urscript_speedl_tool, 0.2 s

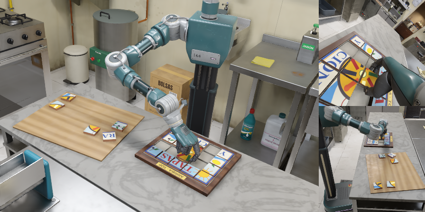R 164 866 1063, 0 100 0, 80 0 -60, 50, tips 15 13 124, 24 78 125, 6 78 125, -10 43 56, -22 42 51. Base. Camera 897, 3 52 85, 100 -6 0

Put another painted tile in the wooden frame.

speedl(in_tool([0.000, 0.005, 0.004, 0.00, 0.00, 0.00]), a=5)
rq_move(128)
set_thumb([-0.002, -0.034, 0.002])
set_index([0.001, 0.020, 0.001])
set_middle([0.001, 0.015, 0.002])
set_ring([0.000, 0.000, 0.000])
set_little([0.000, 0.000, 0.000])
set_base([0.000, 0.000, 0.00])
